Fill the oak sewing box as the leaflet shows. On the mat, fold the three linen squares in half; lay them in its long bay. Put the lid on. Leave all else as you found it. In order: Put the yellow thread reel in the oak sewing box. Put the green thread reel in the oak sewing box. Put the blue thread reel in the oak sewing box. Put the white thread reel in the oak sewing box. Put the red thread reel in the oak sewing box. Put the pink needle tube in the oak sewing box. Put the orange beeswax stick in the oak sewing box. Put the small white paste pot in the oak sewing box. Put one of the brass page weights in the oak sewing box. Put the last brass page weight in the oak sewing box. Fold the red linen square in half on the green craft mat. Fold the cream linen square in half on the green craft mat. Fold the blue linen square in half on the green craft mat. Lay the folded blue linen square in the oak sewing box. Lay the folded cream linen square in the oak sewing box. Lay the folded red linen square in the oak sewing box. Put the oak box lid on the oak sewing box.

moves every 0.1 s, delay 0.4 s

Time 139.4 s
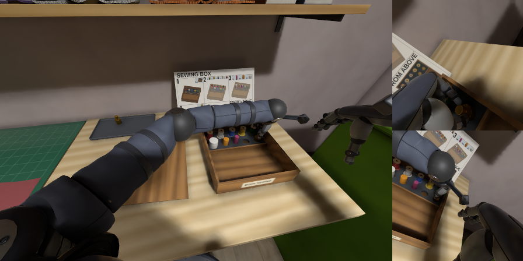C542 R590569316500600500500500600096t515488623i521606624m504606625r487607622l472604602e619506218 L574612370500600500469500405012t515472625i515436625m507455563r490458556l478458551e487563327 E520542

Lm500500502r500500502l500500502
Lm500500502r500500502
Lm500500502
Lm500500502l500500502
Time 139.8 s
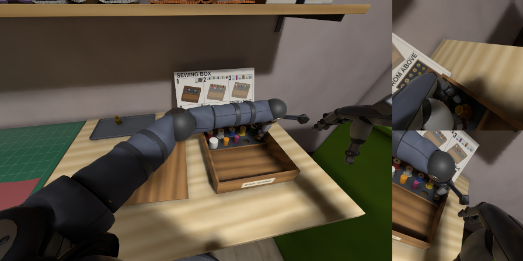C542 R590569316500600500500500600096t515488623i521606624m504606625r487607622l472604602e619506218 L574612370500600500469500405015t515474625i515432625m506456570r490459563l478460556e487563327 E520542

L500499500m500500502
L500494500m500500502l501500501
L500488500
L500481500
L498477500499500500500
L490474500e490484506
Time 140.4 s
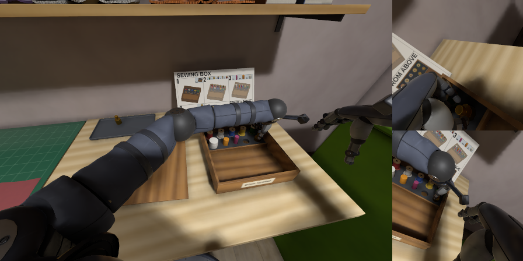C542 R590569316500600500500500600096t515488623i521606624m504606625r487607622l472604602e619506218 L574612370500600500469500405015t515474625i515432625m506457573r490460566l478460559e487563327 E520542

L479475501
L464483502500499500500
L453493502
L448497502
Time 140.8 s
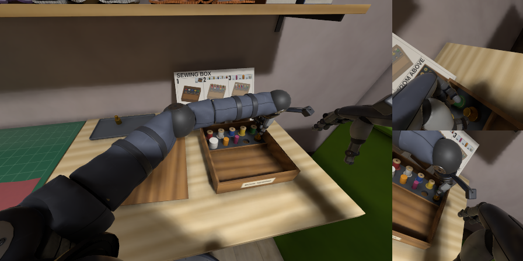C542 R590569316500600500500500600096t515488623i521606624m504606625r487607622l472604602e619506218 L573604370500600499469499405015t515474625i515432625m506457574r490460566l479460559e486560328 E520542

L447498502t500501500i500499500e449499512
L447499502499499501500e449497508
L447499502
L447499501499499500500
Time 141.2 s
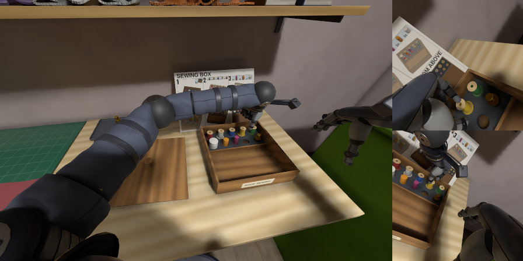C542 R590569315500600500500500600096t515488623i521606624m504606625r487607622l472604602e619506218 L557598371500600500469500405015t515474625i515432625m506457574r490460566l479460559e472557334 E520542

L447498502500499500500
L447498502
L448498502499499501500i500499500e453497491
L448498502
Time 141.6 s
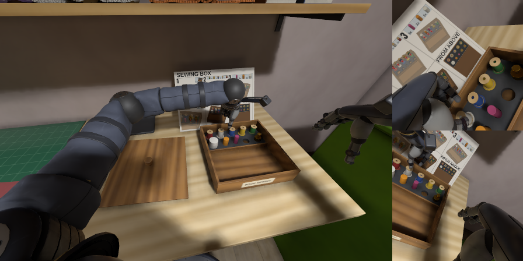C542 R590568316500600500500500600096t515488623i521606624m504606625r487607622l472604602e619506218 L534596372500600500470500404016t515475625i515431625m506457574r490460566l479460559e449556337 E520542

L448498502500499500500t501501500
L447499502
L447498502t500501500
L448498502499499500500
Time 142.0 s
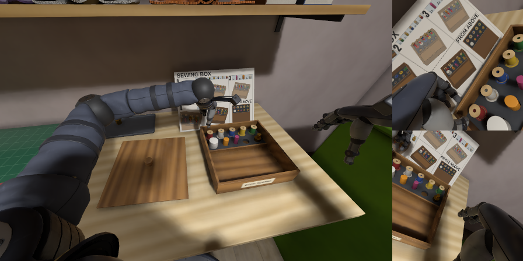C542 R590569316500600500500500600096t515488623i521606624m504606625r487607622l472604602e619506218 L509596373500600500472500404017t515475625i515431625m506456574r490460566l479460559e423557334 E520542

L448498502t500501500i500499500e460495474
L448499503
L448499505500499501500
L449500510
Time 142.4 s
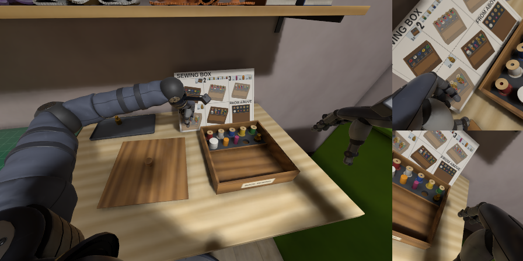C542 R590569315500600499500501600096t515488623i521606624m504606625r487607622l472604602e619506218 L489596373500600500473500404018t515476625i515430625m506456574r490460566l479460559e408558327 E520542

L450501516500499500500
L452501519500499500500
L452501520500499500500
L452501521500499500500
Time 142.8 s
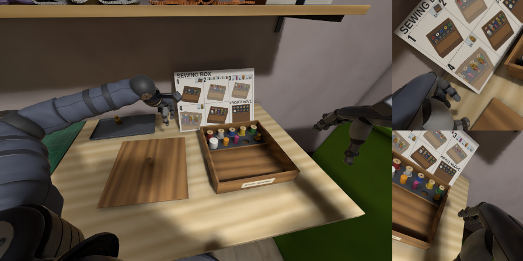C542 R590569316500600500500500600096t515488623i521606624m504606625r487607622l472604602e619506218 L467595375499600500474500403019t515477625i516430625m506456574r490460566l479460559e391557315 E520542

L452501521500499500500
L452501520500499500500
L452502520500499500500
L451502520e495497494
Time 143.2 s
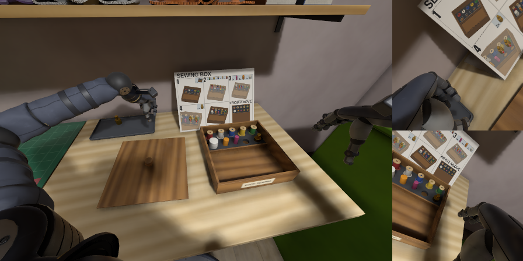C542 R590569316500600500500500600096t515488623i521606624m504606625r487607622l472604602e619506218 L446596384500600499475499403019t515477625i516430625m506456574r490460566l479460559e382557306 E520542

L452501521501499500500e498497498
L452501521e500498501
L452502520500499501500
L453501520500499501500
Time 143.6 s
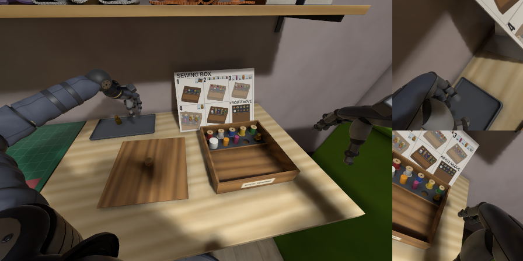C542 R590569316500600500500500600096t515488623i521606624m504606625r487607622l472604602e619506218 L425596393500600499476499403019t515477625i516430625m506456574r490460566l479460559e379557301 E520542

L456502519500499500500
L463507516
L471514512501499501500
L483520506501499501500
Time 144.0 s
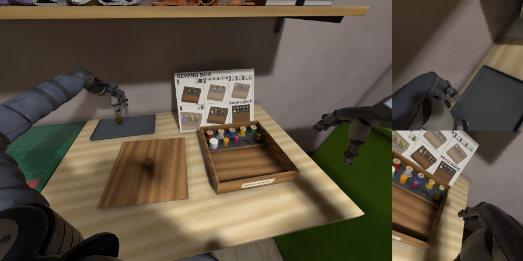C542 R590569316500600500500500600096t515488623i521606624m504606625r487607622l472604602e619506218 L404597402500600499478499403019t515477625i516430625m506456574r490460566l479460559e379557301 E520542

L494524502
L500522500
L500517500
L500513499
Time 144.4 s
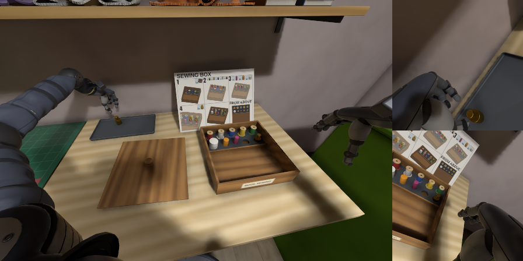C542 R590570315500600500500500600096t515488623i521606624m504606625r487607622l472604602e619506218 L389603408500600499479499402019t515477625i516430625m506456574r490460566l479460559e383558306 E520542

L500510500
L500509499
L500508500
L500505500
